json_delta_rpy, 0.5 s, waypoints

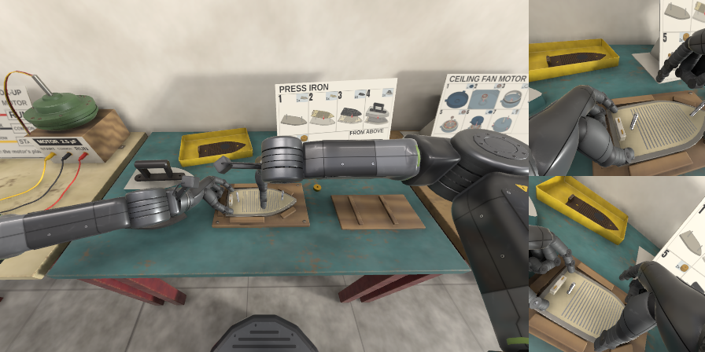R 488 8 85, 0 7 -100, 100 7 0, 70, tips 15 -11 123, 15 105 124, 7 44 74, -10 41 66, -21 39 59. L 483 105 36, 6 -66 -75, -100 -9 -1, 42, tips 15 -7 125, 15 -85 126, 6 -43 64, -10 -41 57, -22 -41 52. Base. Head 0 37. Camera 164 1 480, 68 0 -73, 0 -100 0

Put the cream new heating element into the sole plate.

{"right": {"position": {"x": -1.8, "y": 8.7, "z": 18.7}, "rotation": {"roll": 0.5, "pitch": 0.1, "yaw": 0.5}, "grip": 0.58, "thumb": {"thumb_x": 0.0, "thumb_y": 11.0, "thumb_z": 1.0}, "index": {"index_x": 0.0, "index_y": -13.0, "index_z": 2.0}, "middle": {"middle_x": 0.0, "middle_y": -0.2, "middle_z": -0.5}, "ring": {"ring_x": 0.0, "ring_y": -0.2, "ring_z": -0.6}, "little": {"little_x": 0.4, "little_y": 0.0, "little_z": -0.6}}, "left": {"position": {"x": -0.9, "y": 16.5, "z": 17.7}, "grip": 0.29, "thumb": {"thumb_x": 0.8, "thumb_y": -10.0, "thumb_z": -0.1}, "index": {"index_x": 0.6, "index_y": 9.7, "index_z": -0.2}, "middle": {"middle_x": 0.0, "middle_y": -1.9, "middle_z": -1.3}, "ring": {"ring_x": -1.0, "ring_y": -1.6, "ring_z": -1.5}, "little": {"little_x": 0.3, "little_y": 0.0, "little_z": -0.1}}}
